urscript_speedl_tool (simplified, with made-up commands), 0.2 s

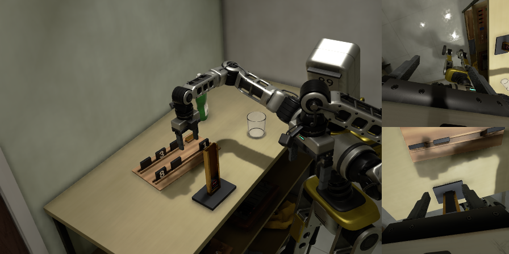R -97 945 1273, 1 100 0, 68 -1 73, 72. L 225 678 762, 0 100 0, -39 0 92, 110. Base. Camera 1158, -5 57 82, 100 9 0

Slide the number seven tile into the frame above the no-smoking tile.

right: speedl(in_tool([0.155, 0.013, 0.159, 0.00, 0.01, 0.08]), a=5)
right: rq_move(88)
left: speedl(in_tool([0.000, 0.000, 0.000, 0.00, 0.00, 0.00]), a=5)
left: rq_move(0)
set_base([0.000, 0.000, 0.00])
